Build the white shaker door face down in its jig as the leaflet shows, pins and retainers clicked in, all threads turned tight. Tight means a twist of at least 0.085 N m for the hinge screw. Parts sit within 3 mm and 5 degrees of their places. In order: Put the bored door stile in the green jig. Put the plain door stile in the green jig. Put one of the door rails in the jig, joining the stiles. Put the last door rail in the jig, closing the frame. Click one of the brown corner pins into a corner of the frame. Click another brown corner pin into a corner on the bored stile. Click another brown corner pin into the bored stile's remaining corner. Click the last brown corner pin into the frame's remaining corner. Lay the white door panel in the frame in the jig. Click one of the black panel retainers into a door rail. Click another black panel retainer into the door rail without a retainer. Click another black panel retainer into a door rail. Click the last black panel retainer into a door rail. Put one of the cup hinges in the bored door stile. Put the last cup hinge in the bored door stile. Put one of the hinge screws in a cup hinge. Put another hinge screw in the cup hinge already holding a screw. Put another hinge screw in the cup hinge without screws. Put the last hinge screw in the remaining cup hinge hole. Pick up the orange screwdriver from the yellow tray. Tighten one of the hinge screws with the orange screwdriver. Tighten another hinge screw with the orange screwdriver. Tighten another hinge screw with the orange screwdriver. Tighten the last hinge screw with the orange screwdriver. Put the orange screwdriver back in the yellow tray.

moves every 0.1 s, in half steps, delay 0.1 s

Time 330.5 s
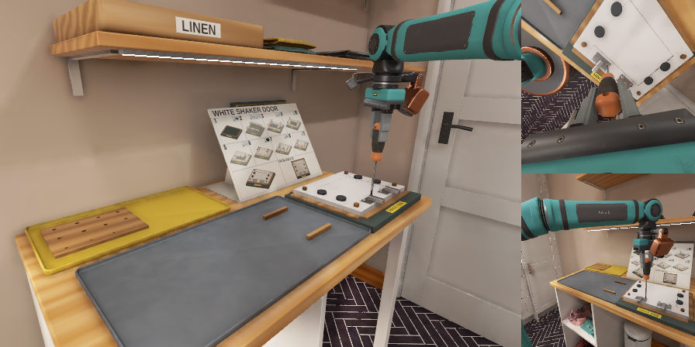C517 R577535448500600501504499600031

R500506500500654502500
R502504500500654502500
R502504499500650500500
R500498500498614501500
R500492500500564500500
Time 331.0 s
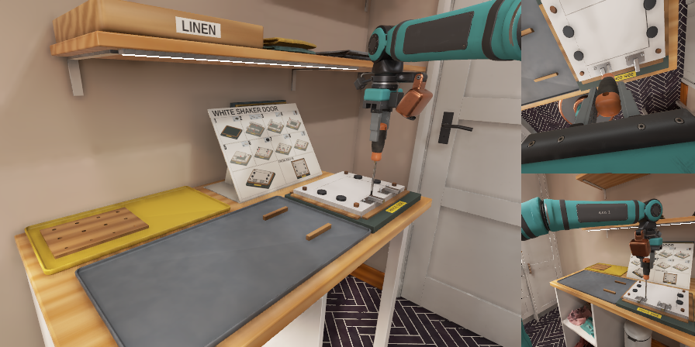C517 R577535448501600500586499552031

R499490497500488500500
R500490496501424503500
R500494496500378500500
R499498497500356500500
R500500497500350500500
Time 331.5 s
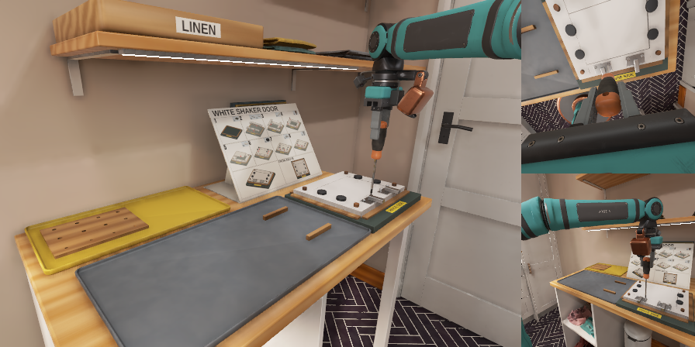C517 R577534448500600500558500581031

R499500496500348500500
R500500496500348500500
R501500496502348500500
R502500496502346500500
R503500496502346500500
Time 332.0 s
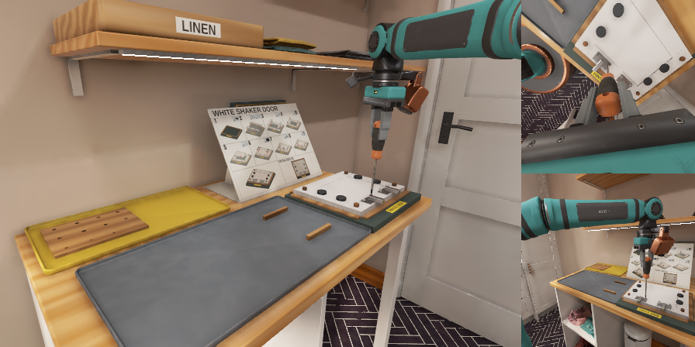C517 R577534447500600500461500592031

R502500496500346500500
R502500497500348500500
R503500497500348500500
R503500498500346500500
R502498499500346500500
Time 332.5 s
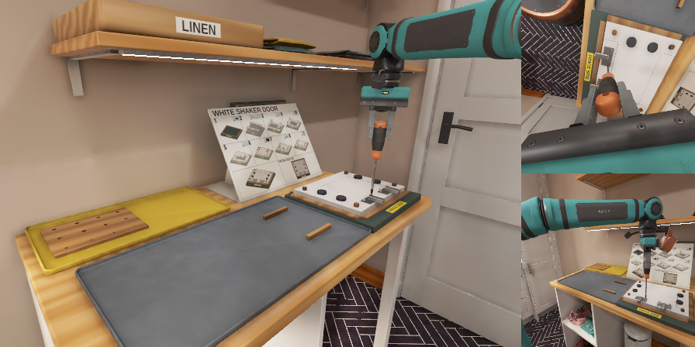C517 R577534447500600500401500514031

R502498500500346500500
R502500500500346502500
R502500499499346502500
R503500499500346500500
R500500500500346500500
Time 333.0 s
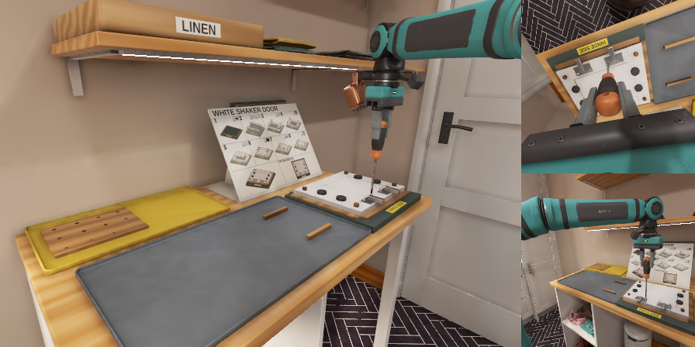C517 R578534448500600500437500422031

R500500500500346500500
R500500500500346500500
R500500500500350500500
R500506500500384500500
R500514498
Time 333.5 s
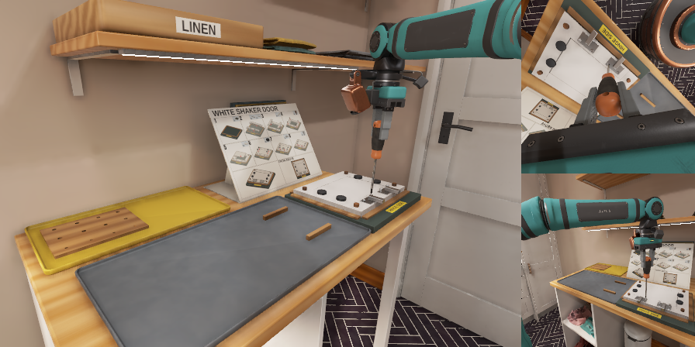C517 R578534448500600500532500405031

R501516498500506500500
R502510496500572500500
R500506496500620500500
R501504496500642500500
R501504496500652500500
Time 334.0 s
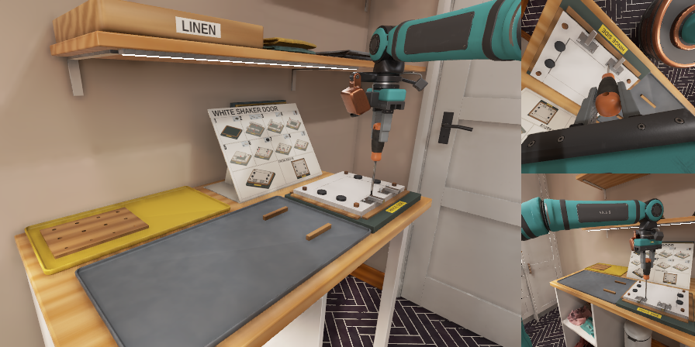C517 R578535448500600500495500400031

R500504496500654500500
R499504496500656500500
R498504496500656500500
R499504496500656500500
R498504496500656500500
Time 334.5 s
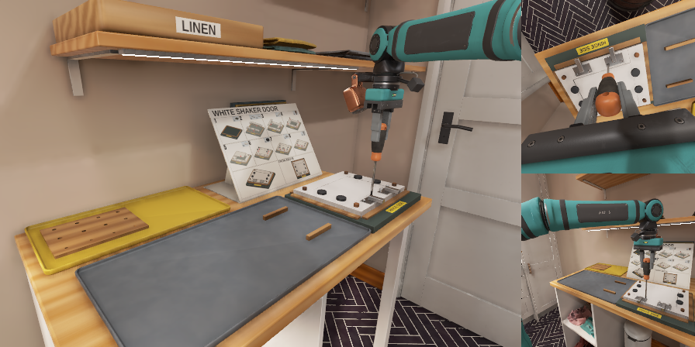C517 R578535447500600500412500452031

R497504496500656500500
R497504497500656500500
R498504498500656500500
R498504498500656500500
R497506499500656500500
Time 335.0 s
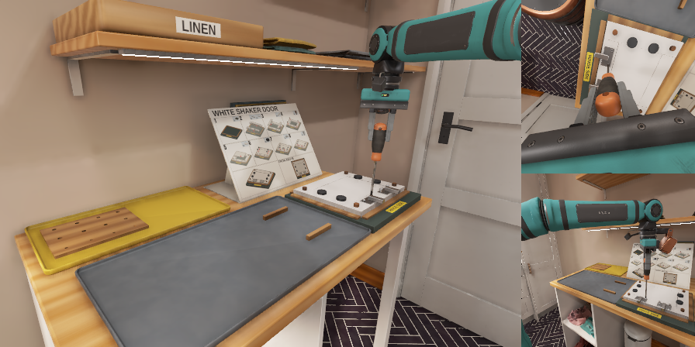C517 R577535447500600500414500551031

R499506498500656500500
R499506499500656500500
R498506499500656500500
R498504499500656500500
R500504500500654500500
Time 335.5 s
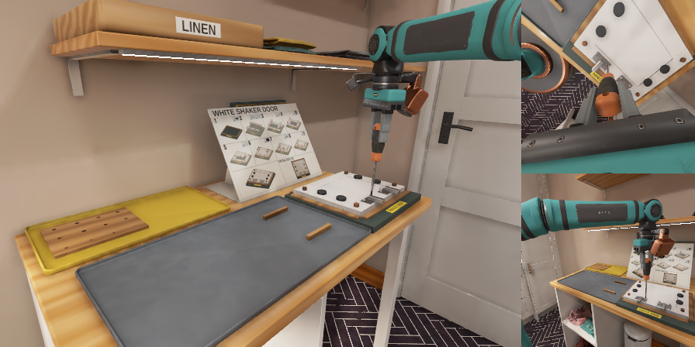C517 R577535448500600500500500600031

R500504500500654500500
R500504500500656500500
R500504500500654500500
R502504499500624500500
R501504499500578500500
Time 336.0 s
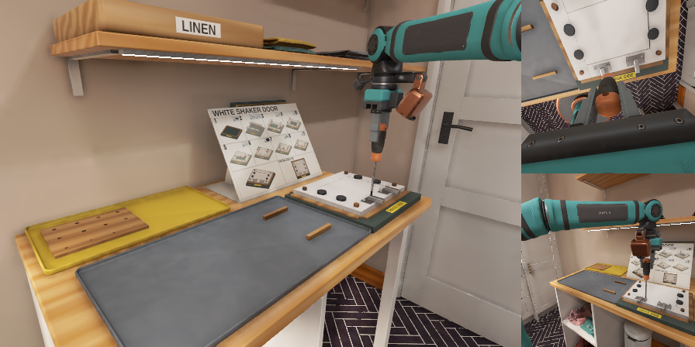C517 R577535448501600500584499554031

hold
hold
hold
hold
R501496498
R501490498500494500500
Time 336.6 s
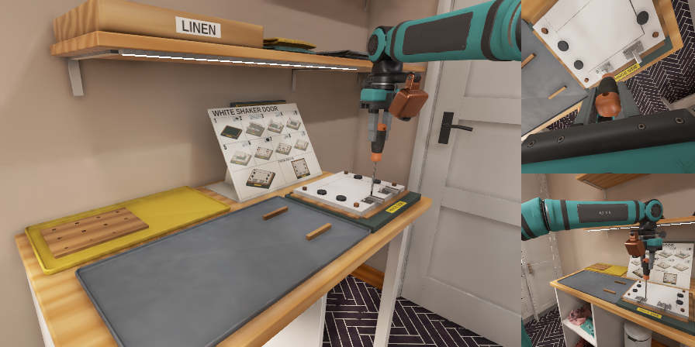C517 R577535448501600500591500540031

R501490498500456500500
R500490496500410500500
R500496496500372500500
R498498496500354500500
R499500496500350500500
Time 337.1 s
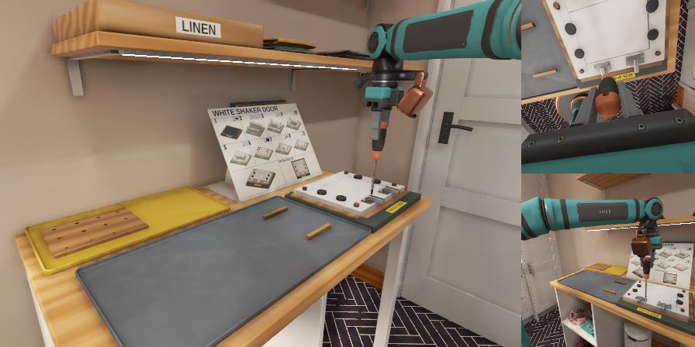C517 R577534448500600500556500583031

R499500496500348500500
R500500496500348500500
R501500496500346500500
R502500496500346500500
R503500497502346500500
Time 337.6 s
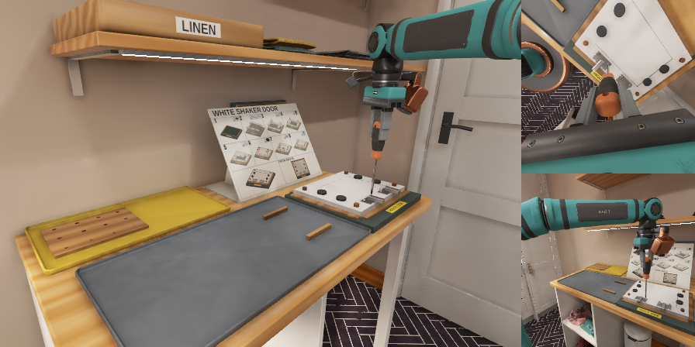C517 R577534447500600500459500591031

R503500497502348501500
R502500497502348501500
R501500499500346500500
R502500499500346500500
R502500499500346500500
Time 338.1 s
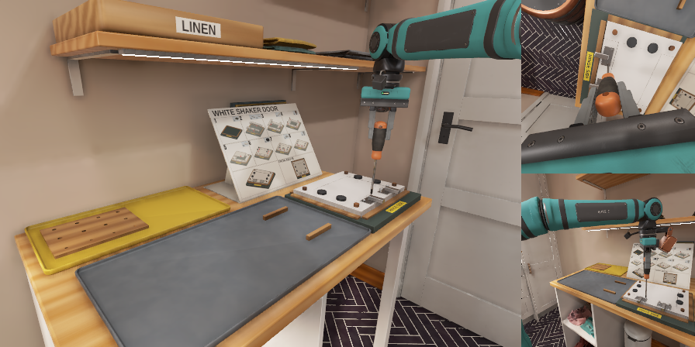C517 R577534447500600500401500512031

R502500498500346500500
R502500498500346500500
R502500499500346500500
R503500499500346500500
R502500501500346500500
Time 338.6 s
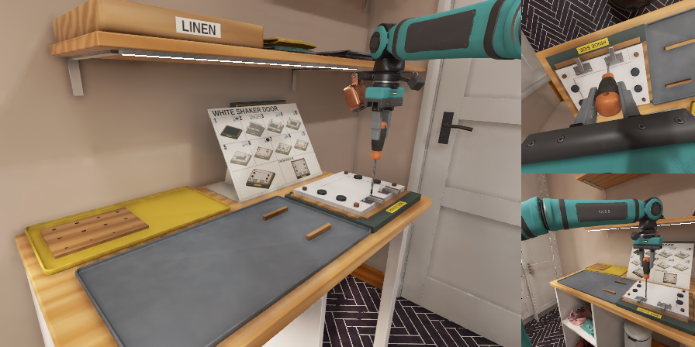C517 R578534447500600500439500421031

R500500500500348500500
R500500500500348500500
R500500500498352500500
R500506500498388500500
R500514500498438500500
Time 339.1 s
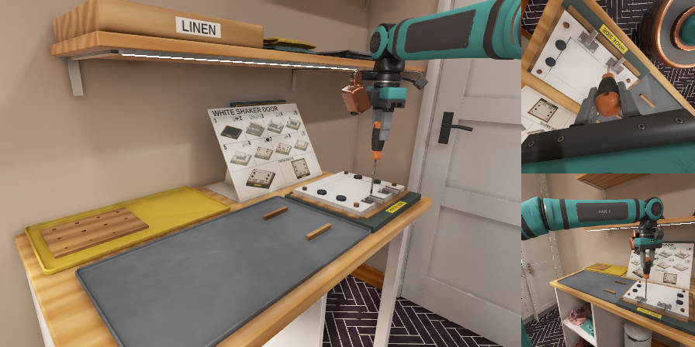C517 R578534448500600500533500406031

R501514498500512500500
R502510496501576498500
R500504496501622498500
R501504496500644500500
R501504496500652500500
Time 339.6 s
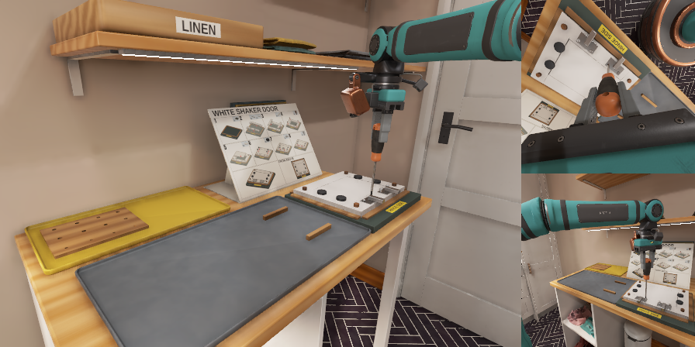C517 R578535448500600500493500400031

R500504496500654500500
R499504496500656500500
R500504496500656500500
R499504496500656500500
R498504496500656500500
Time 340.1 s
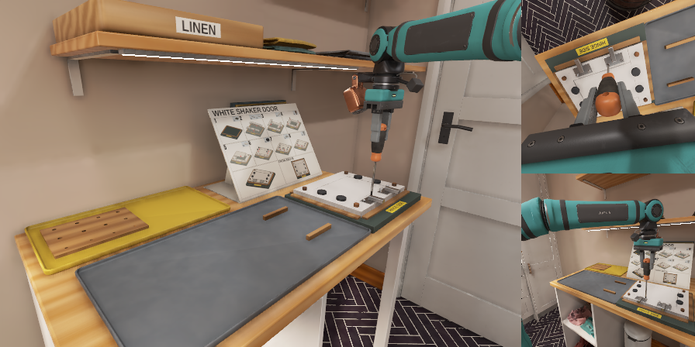C517 R578535447500600500411500454031

R497504496500656500500
R497504497500656500500
R498504498500656500500
R498504498500656500500
R497504499500656500500
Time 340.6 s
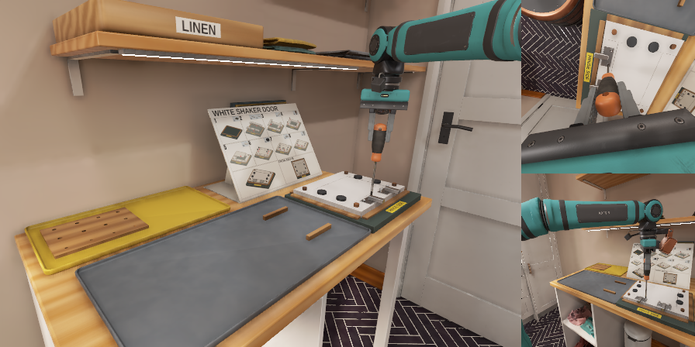C517 R577535447500600500415500553031

R499504498500654500500
R499504499500654500500
R498504499500654500500
R498504499500656500500
R498504500500656500500
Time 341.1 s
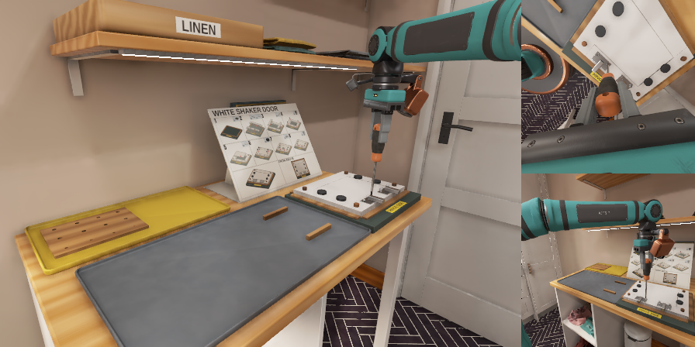C517 R577536448500600500501500600031

R500504500500656500500
R500504500500656502500
R502504499501652502500
R502498499500618500500
R500492500
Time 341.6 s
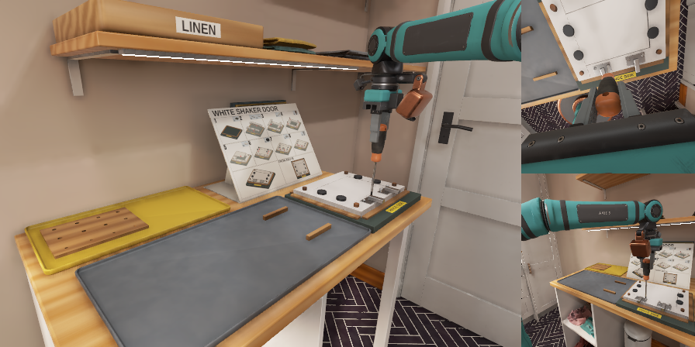C517 R577536448500600500585500553031

R500490500500498500500
R499490497500432500500
R500494496502384501500
R500498496500362500500
R501500496500356500500
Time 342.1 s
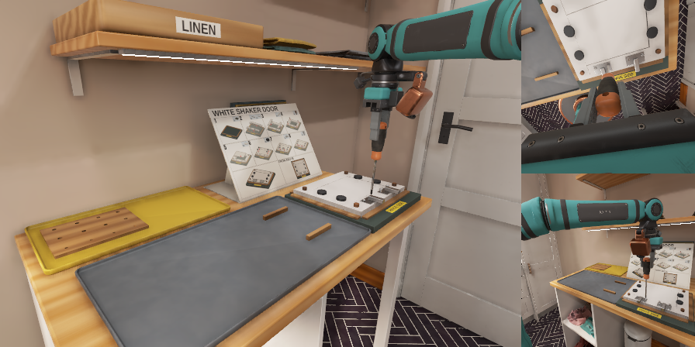C517 R577534448500600500561500579031

R499500496500354500500
R500500496500352500500
R501500496500352500500
R502500496500352500500
R501500496502352500500
